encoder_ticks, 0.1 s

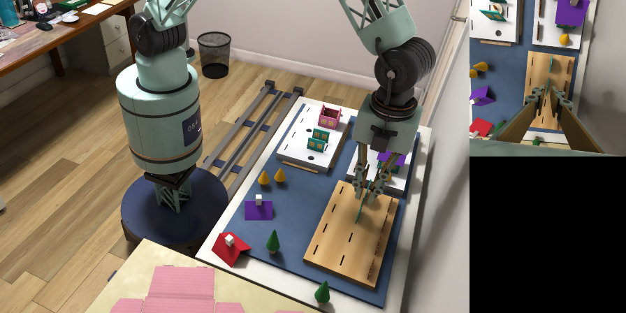R joints 19 38 96 0 45 -107, 792 -257 922, 0 0 -100, 100 -2 0, 16. Torso joints 51. Camera 808 -1013 1629, -33 68 -66, 90 44 0
2259,2485,3146,2044,2561,829,16,51

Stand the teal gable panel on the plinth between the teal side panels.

2259,2494,3152,2044,2546,830,16,51
